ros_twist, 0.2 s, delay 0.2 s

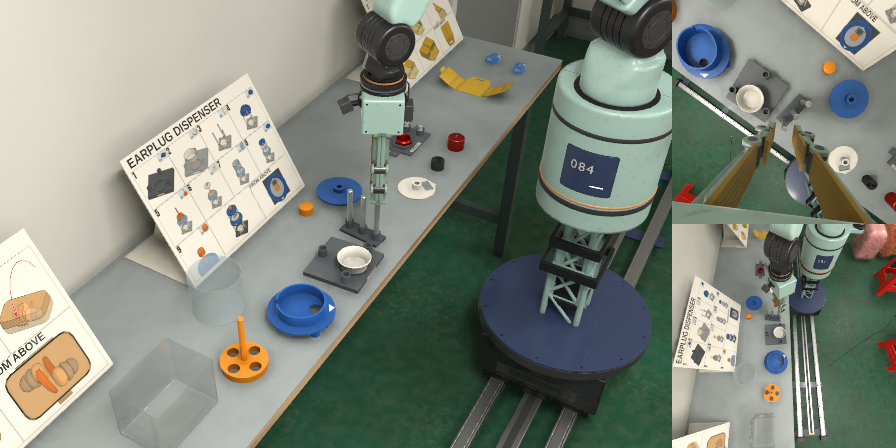R 582 -331 147, 0 0 -100, -87 -50 0, 34. Base. Camera 1810 303 1141, -67 -40 -62, -52 86 0

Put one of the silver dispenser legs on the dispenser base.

twist: {linear: {x: 0.000, y: 0.000, z: -0.118}, angular: {x: 0.00, y: 0.00, z: 0.00}}
gripper: {position: 0.034}
cmd_vel: {linear: {x: 0.000, y: 0.000}, angular: {z: 0.00}}
